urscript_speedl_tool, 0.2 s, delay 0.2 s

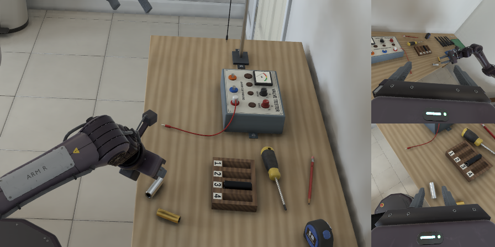R -28 963 1040, 33 78 54, 85 0 -52, 44. L -97 729 1372, 52 44 -73, -61 -41 -68, 110. Camera 1053, 3 62 78, 100 -5 0

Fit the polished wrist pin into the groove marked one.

speedl(in_tool([-0.011, 0.000, 0.034, 0.07, -0.08, -0.09]), a=5) # right
rq_move(153) # right
speedl(in_tool([0.000, 0.000, 0.001, 0.00, 0.00, 0.00]), a=5) # left
rq_move(0) # left
